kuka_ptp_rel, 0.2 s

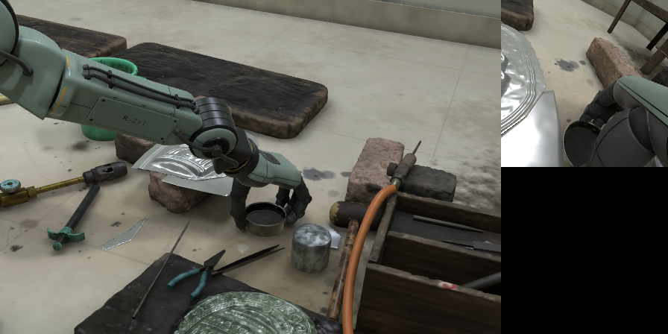R joints 41 37 27 22 -26 -19, 650 -407 27, 13 8 -99, 81 -58 6, 65, tips 20 15 149, 27 98 150, 5 100 150, -16 94 145. Torso joints 10. Camera -192 -706 628, 81 31 -50, 38 -92 5

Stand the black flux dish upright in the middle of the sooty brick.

PTP_REL {A1 0.00, A2 -0.21, A3 0.55, A4 -0.25, A5 -0.31, A6 0.28}
GRIP(49.9)
